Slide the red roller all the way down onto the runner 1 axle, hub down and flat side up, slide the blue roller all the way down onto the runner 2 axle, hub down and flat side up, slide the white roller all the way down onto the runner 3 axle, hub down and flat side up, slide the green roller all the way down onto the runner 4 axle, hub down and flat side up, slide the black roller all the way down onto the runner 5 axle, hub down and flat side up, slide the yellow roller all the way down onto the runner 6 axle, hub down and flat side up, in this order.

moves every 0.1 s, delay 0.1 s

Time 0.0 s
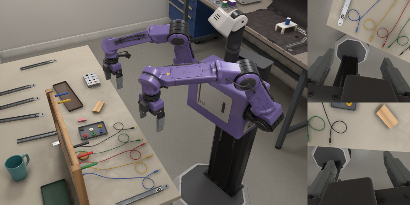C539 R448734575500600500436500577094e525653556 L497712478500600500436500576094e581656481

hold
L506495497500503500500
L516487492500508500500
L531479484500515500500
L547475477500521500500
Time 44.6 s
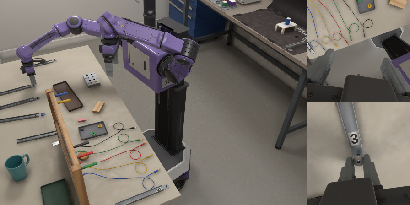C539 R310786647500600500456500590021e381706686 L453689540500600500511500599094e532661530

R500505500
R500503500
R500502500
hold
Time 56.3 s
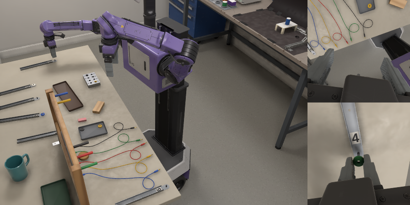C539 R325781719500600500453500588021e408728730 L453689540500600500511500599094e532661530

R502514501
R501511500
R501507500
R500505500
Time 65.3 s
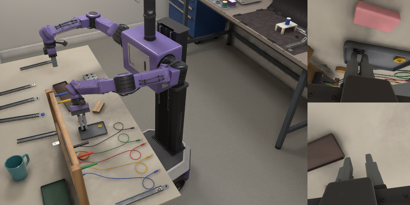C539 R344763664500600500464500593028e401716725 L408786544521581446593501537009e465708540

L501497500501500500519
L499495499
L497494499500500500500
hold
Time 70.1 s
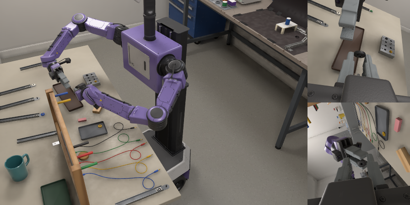C539 R384746588562523425495597526032e385709701 L396750585447538576578488561021e502736511

L500500500501500500500
hold
hold
R509500501
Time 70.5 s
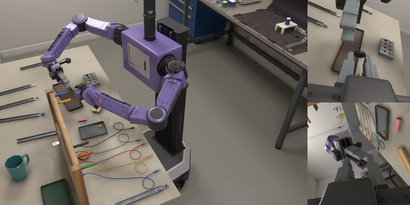C539 R384746588562523425495597526032e385709701 L396750585447538576578487561021e502737511

R519500501 L500500500
R525501500
R524501498499500500500
R519502496
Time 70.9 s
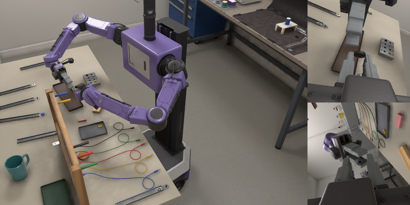C539 R390747588562523425495597526032e386710704 L396750585447538576578487561021e502737511

R514502495
R510502494
R507502494
R504501495
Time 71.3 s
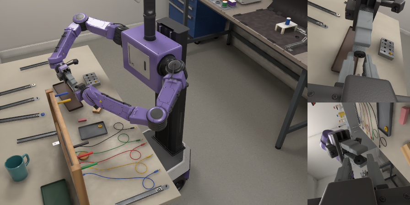C539 R395747586562522425495597525032e386710704 L396750585447538576578487561021e502737511

R503501497
hold
R501500499
hold
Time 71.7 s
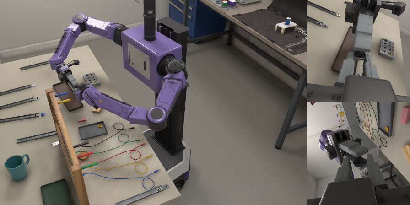C539 R396748585562522425495597525032e385710703 L396750585447538576578487561021e502737511

R500500499500501500481
hold
hold
hold
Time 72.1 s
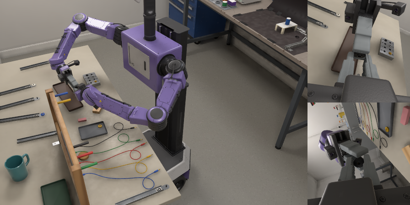C539 R396748585562522425495597525021e385710703 L396750585447538576578487561021e502737511

L500500500
R500500500500500500490
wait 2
L500500500500500500510
L500500500500500500507
hold
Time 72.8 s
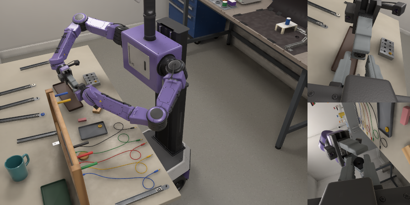C539 R396748585562522425495597525021e385710703 L396750585447538576578487561028e502737511

hold
R496498506 L505502494
R487495517 L514505484e519506495
R479498521503500502500 L521507474499499497500e526502492
R476508518508500505500 L524508469497498492500e527493490
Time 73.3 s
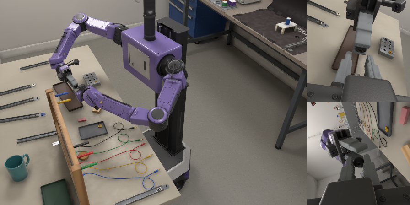C539 R394747587562522424495597525021e386710705 L398751583447538576578487561028e505737510

R469519513514500509500 L526508461494496485500e526480488
R458526513520500514500 L531509450492493479500e530471487
R447526516524501517500e495484483 L537509441490491475500e532467489
R442523518526501519500e494481479 L541507437489489473500e532467491
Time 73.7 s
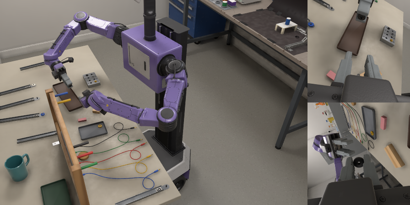C539 R383752593559538429487591538021e386708705 L407754569450550571573480566028e515732506

R439520518527502520500e494479474 L542506436488488473500e529469494
R438519519527502520500 L541505436487487474500e527472496
R437518519527503520500 L541506435486486475500e523475498
R438518519527503520500 L541505435486485475500e520481500
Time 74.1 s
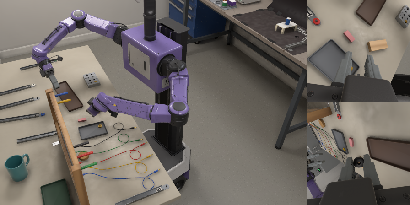C539 R362760600545571446468570565021e384701696 L422757547460573556553469579028e526721504

R438517518526502521500 L542505435485484476500
R439519518526502521500 L542506435484483477500
R443522517525502520500 L541506435483482479500
R449524515523502518500 L541506435483482480500
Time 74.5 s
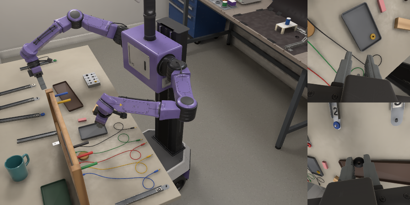C539 R340767606524593472458536583021e382695681 L437759524475590535528472592028e534715504

R461525512519502516500 L539506438483482482500e511493502
R474523508514502513500 L536507443483484484500e507498501
R485519504509501509500 L530507453485486487500
R493513502505500505500 L523506465488489490500
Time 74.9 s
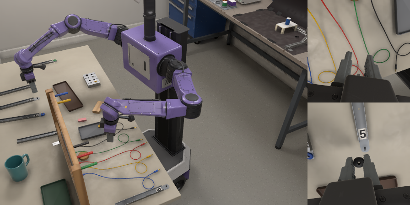C539 R324776611503600497456505590021e382696666 L452762500493599509500491600028e539712505

L515505477492493494500
R500503500501500501500 L507502488
R500501500 L503501496
L501500499499499499500
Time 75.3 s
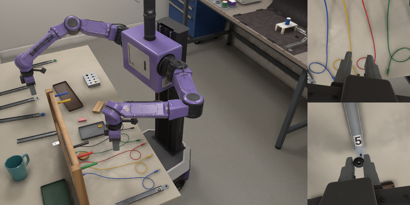C539 R323779612500600500456500590021e382697665 L457763492499600501492499600028e540712505

hold
hold
hold
R503506503e499503506
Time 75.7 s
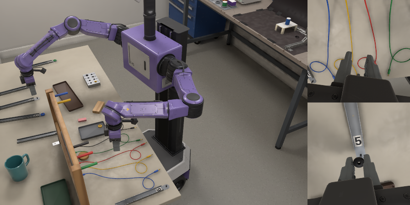C539 R323779612500600500456500590021e382697665 L457763492500600500491500600028e540712505

R506512506
R507517506
R504517504
R502514502
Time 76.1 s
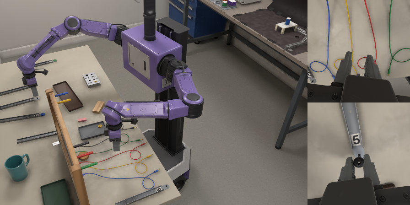C539 R324783613500600500456500590021e382698667 L457763492500600500491500600028e540712505

R501511501
R500507500
R500505500
R500503500
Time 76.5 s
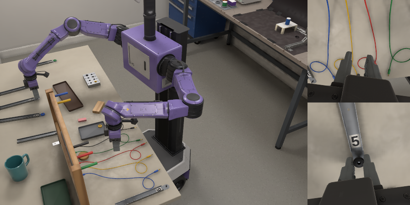C539 R325787614500600500456500590021e381700667 L457763492500600500491500600028e540712505

R500502500
hold
R500501501
hold
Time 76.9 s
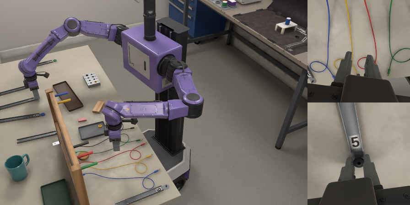C539 R325788614500600500456500590021e381700667 L457763492500600500491500600028e540712505

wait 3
R500501500
R500503500
R500505500
R500506500
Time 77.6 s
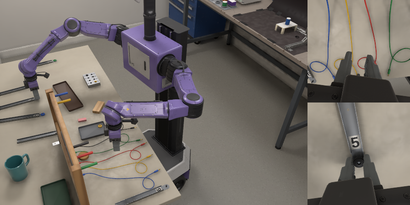C539 R325789614500600500456500590021e381700666 L457763492500600500491500600028e540712505

R500506500
hold
hold
R500501500500500500510
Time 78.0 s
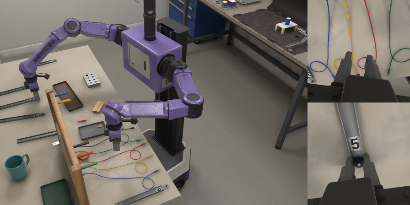C539 R325790614500600500456500590021e381701666 L457763492500600500491500600028e540712505

R500501500500500500507
hold
R500494500
R501484500
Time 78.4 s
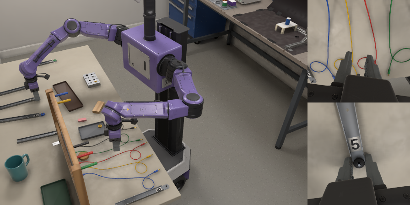C539 R325790614500600500456500590028e381701666 L457763492500600500491500600028e540712505

R503477499500496501500
R506475497499490502500
R512474493499481503500e504484514
R520472487499474505500e505482517
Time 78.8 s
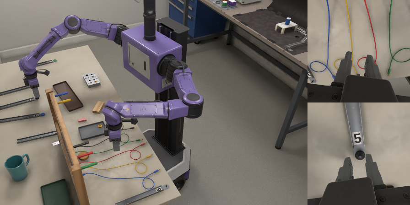C539 R326783613498600499449500586028e382697668 L457763492500600500491500600028e540712505

R528473482500469506500e506482516
R534476479500468507500
R537482478501467507500
R538486476501467507500
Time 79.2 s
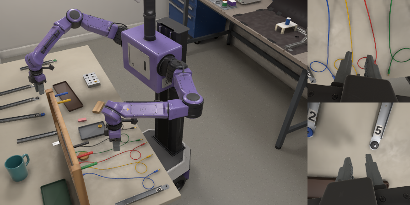C539 R336773607491600497421495561028e384690674 L457763492500600500491500600028e540712505

R539490475502467507500
R540492475502467508500e504491499
R540493475503467508500e504492497
R540494476503468508500e504492494
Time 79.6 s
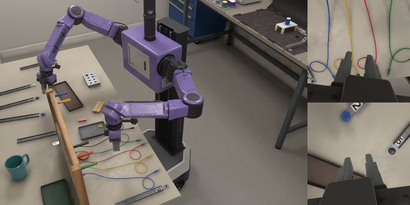C539 R352769597482598493403484519028e386685675 L457763492500600500491500600028e540712505

R540496476504468508500e504492489
R540497475505468509500e504492486
R540497475506468509500e505493482
R540498475506468509500e505493479
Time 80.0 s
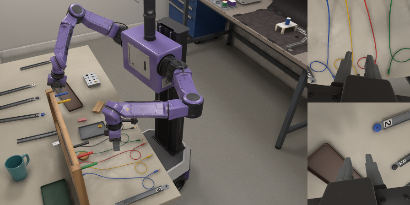C539 R366768588475596491406473478028e388682670 L457763492500600500491500600028e540712505

R540499475507469509500e506493477
R540499476507469510500e507494474
R540500476508469510500
R541500475508469510500
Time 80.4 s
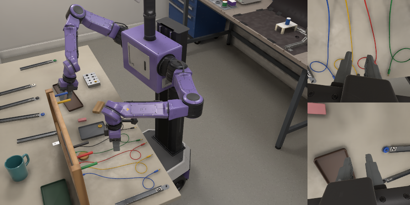C539 R381768579467594488426467442028e390679661 L457763492500600500491500600028e540712505

R540501475509469511500
R541501475510470511500e513497466
R540502476510470511500
R540503475511470511500
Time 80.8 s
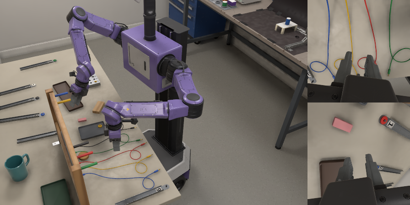C539 R393768571461591486454467418028e394678652 L457763492500600500491500600028e540712505

R540503475511470511500
R540504475512471512500e521504463
R540506476512471512500
R540508476513472512500
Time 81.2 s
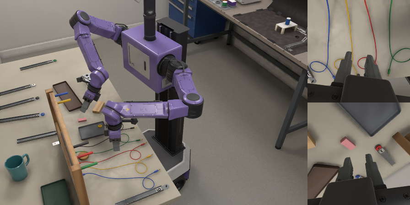C539 R410770561453586482496478402028e403679635 L457763492500600500491500600028e540712505

R536510477513473511500
R533512480512476511500e522513468
R525513485510481509500
R518513490507486507500
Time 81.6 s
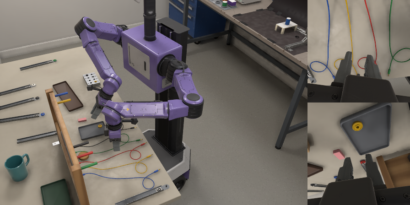C539 R422774554447582480528495404028e411683623 L457763492500600500491500600028e540712505

R510510494504491504500
R504505497502495502500
hold
hold
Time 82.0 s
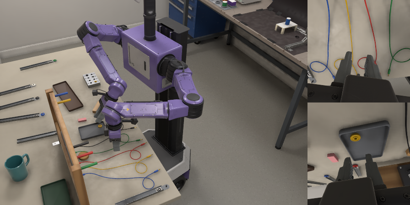C539 R424776552446581479536501407028e413685620 L457763492500600500491500600028e540712505

R500502501
R501509500
R502516500
R501521500
R500521500
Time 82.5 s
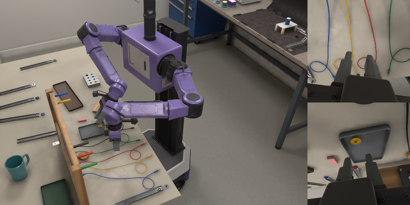C539 R424779552446581479536500407028e414686619 L457763492500600500491500600028e540712505

R501519500
R500514500e499510496
R501510501
R500506501
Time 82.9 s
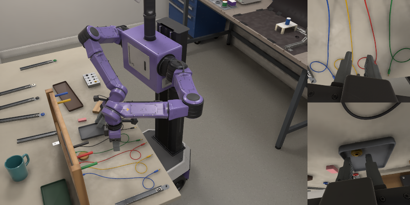C539 R424786552446581479536500407028e415690617 L457763492500600500491500600028e540712505

R500503500
hold
hold
hold
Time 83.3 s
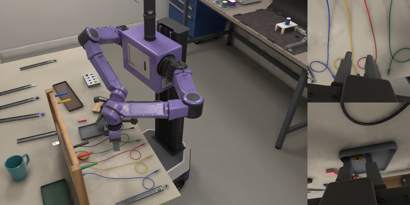C539 R425787552446581479536500407028e415691616 L457763492500600500491500600028e540712505

R500500500500500500485
hold
hold
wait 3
R500490501 L495495506505500504504
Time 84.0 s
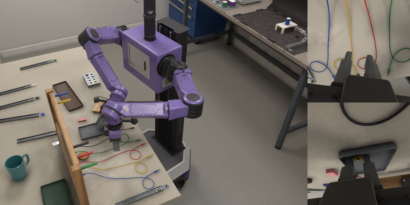C539 R425787552446581479536500407021e415691616 L457763492500600500491500600028e540712505

R499481500499500499500 L490489513511500508500
R499478496494502496500 L482485523518500514500
R498481490488504492500 L477484531523500518500
R496482484482507487500e478496519 L473485535525500520500
